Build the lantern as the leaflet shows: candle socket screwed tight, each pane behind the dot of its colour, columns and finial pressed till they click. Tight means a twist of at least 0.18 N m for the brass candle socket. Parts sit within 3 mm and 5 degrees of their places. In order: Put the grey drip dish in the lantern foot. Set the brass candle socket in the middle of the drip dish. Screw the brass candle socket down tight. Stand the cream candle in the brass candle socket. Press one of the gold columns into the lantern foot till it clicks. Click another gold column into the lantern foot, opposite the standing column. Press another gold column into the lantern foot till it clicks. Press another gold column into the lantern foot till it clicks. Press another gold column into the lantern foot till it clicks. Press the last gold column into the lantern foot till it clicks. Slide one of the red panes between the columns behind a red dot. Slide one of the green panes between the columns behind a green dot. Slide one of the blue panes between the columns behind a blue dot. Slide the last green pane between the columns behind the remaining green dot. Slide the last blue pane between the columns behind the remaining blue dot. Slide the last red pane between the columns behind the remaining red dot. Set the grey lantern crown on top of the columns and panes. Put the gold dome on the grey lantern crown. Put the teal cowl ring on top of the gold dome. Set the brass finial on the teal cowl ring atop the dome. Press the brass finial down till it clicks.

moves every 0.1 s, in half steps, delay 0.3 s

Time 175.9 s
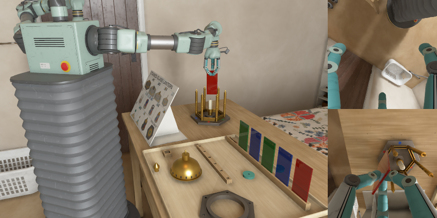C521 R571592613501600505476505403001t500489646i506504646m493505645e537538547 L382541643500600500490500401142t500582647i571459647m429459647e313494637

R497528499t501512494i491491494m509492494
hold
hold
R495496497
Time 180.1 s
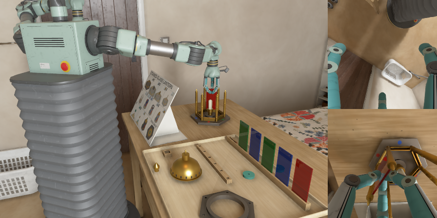C521 R570611607500600503475503403002t500489646i506504646m493505645e537547542 L382541643500600500490500401142t500582647i571459647m429459647e313494637

R497496499t501512494
Rt501506497i496495497m504496497
Rt500500499i499500500m501500500
Rt500499500i501501500m499501500
Rt500498500i503501500m498501500
Rm498501500
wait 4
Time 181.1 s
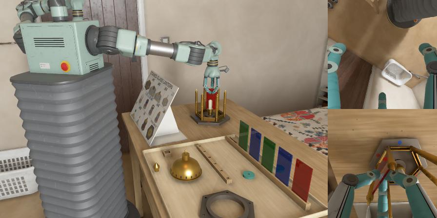C521 R570611607500600503475503403007t500486646i508506646m491506646e537546542 L382541643500600500490500401142t500582647i571459647m429459647e313494637

hold
Rt500492500i509505500m493504500
Rm492504500
Rt500495500
Rm496502501
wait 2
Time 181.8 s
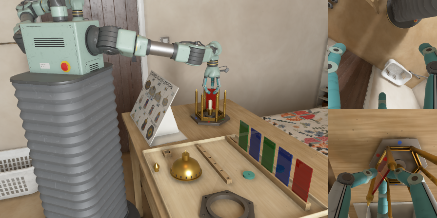C521 R570611607500600503475503403023t500479646i516510646m484510646e537546542 L382541643500600500490500401142t500582647i571459647m429459647e313494637

Rm499500500
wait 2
R497496497t500505500i497498500m504497500
hold
Rt500505500i496497500m504498500
Rt500501500i498499500m501499500
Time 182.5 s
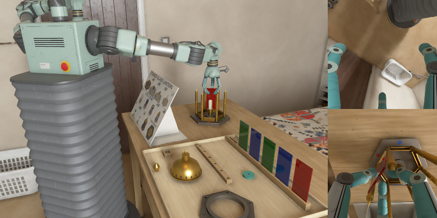C521 R570611607500600503475503403025t500479646i518511646m482511646e537546542 L382541643500600500490500401142t500582647i571459647m429459647e313494637

Rt500503499i496497498m505497498
Rt500501500i498499500m502499500
Rt500503498i497498498m504498498
Rt500507497i492496496m508496496
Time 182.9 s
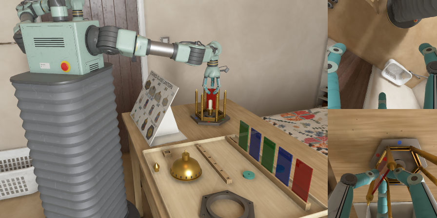C521 R570611607500600503475503403016t500485647i514508646m486508647e537546542 L382541643500600500490500401142t500582647i571459647m429459647e313494637

Rt500501500i499500500m501499500
Rt500503499i496498499m504497498
Rt500507497i494495497m508495496
Rt500507497i493495496
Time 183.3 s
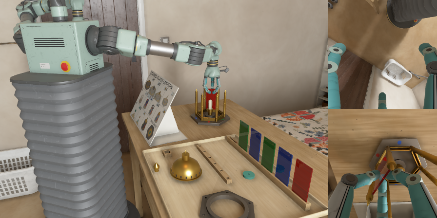C521 R570611607500600503475503403007t500488645i510506644m490506645e537546542 L382541643500600500490500401142t500582647i571459647m429459647e313494637

Rt500505498i496497497m505496497
Rt500499500i502500500m498500500
Rt500492501i509504502m491504502
Rt500491502i511505503m489505503
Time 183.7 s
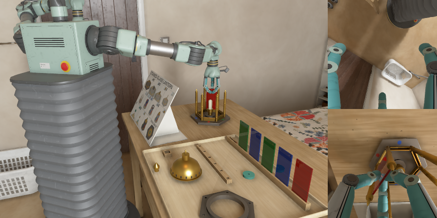C521 R570611607500600503475503403003t500489645i507505644m494505644e537546542 L382541643500600500490500401142t500582647i571459647m429459647e313494637

Rt500492501m490505502
Rt500496500
Rt500499500m498501500
hold
hold
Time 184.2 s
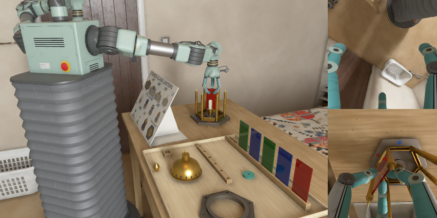C521 R570611607500600503475503403023t500480647i517509646m484509646e537546542 L382541643500600500490500401142t500582647i571459647m429459647e313494637

hold
hold
Re500492508
Re502482508
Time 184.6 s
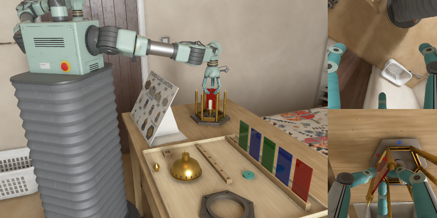C521 R570611607500600503475503403026t500479647i518510647m482511646e537546542 L382541643500600500490500401142t500582647i571459647m429459647e313494637

Re502476508
Re503472510
Re503470510
Re504470511
Re502474512
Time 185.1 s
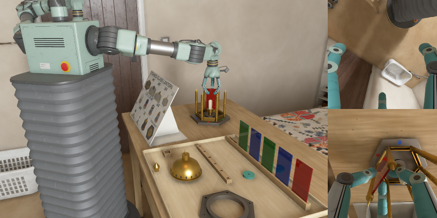C521 R570611607500600503475503403026t500479647i518510647m482511646e537543542 L382541643500600500490500401142t500582647i571459647m429459647e313494637

hold
hold
hold
R495498497
